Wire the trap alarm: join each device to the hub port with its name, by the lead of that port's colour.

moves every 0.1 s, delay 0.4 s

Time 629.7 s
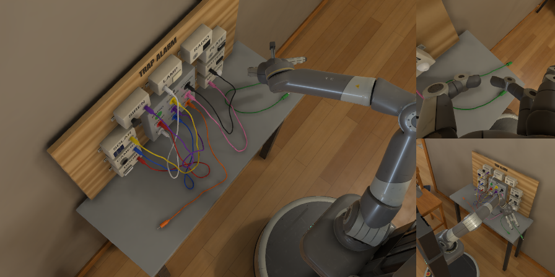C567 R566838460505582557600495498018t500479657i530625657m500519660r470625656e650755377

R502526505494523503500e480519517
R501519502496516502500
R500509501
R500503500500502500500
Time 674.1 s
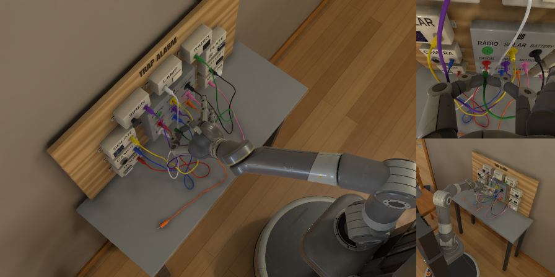C567 R487813388436557552563500578005t500484659i530626655m500512662r470626656e618738323

R492500510
R495500505
hold
hold
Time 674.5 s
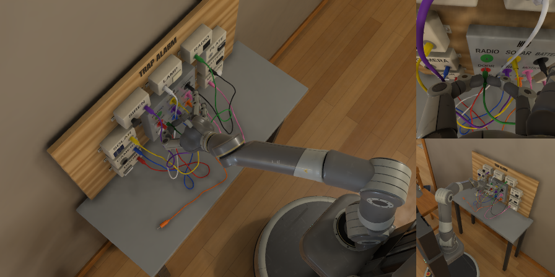C567 R480815394436557552563500578005t500484659i530626655m500512662r470626656e610740325

hold
hold
R499499500500500501500
R498499501
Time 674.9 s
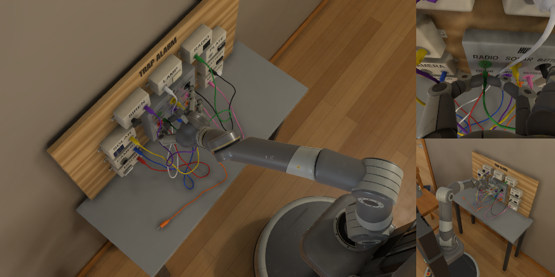C567 R478815397436557552563500578005t500484659i530626655m500512662r470626656e607740325

R498500502
R498500503501500500500
hold
hold
hold
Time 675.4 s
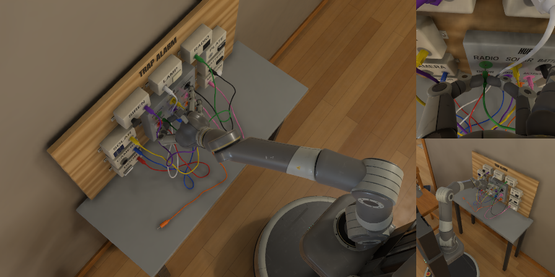C567 R477815397436557552563501578005t500484659i530626655m500512662r470626656e606741325

hold
hold
hold
R499500501
R498500502
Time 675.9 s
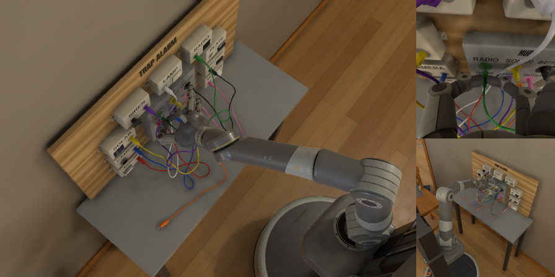C567 R477815397436556552563500578005t500484659i530626655m500512662r470626656e606741325

R498500502
R498499502
R497500502
R497500503
R497500503
R497500503
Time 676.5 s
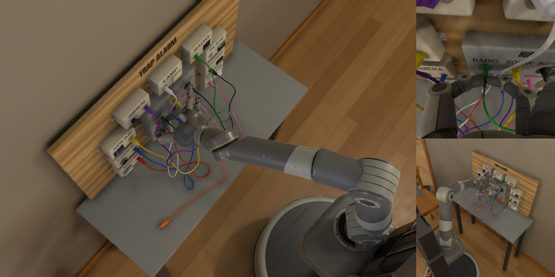C567 R476815398436556552563500578005t500484659i530626655m500512662r470626656e605741325

R497500503
hold
hold
hold
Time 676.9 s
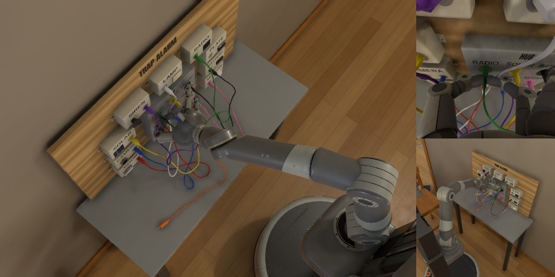C567 R475815399436556552563500578005t500484659i530626655m500512662r470626656e604741325

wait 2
R499500501t500494499i500498502m500507498r500499501
Rt500491499m500511497
R500500500t500490499m500513497
Rt500495499m500507500
Rt500499500m500501501
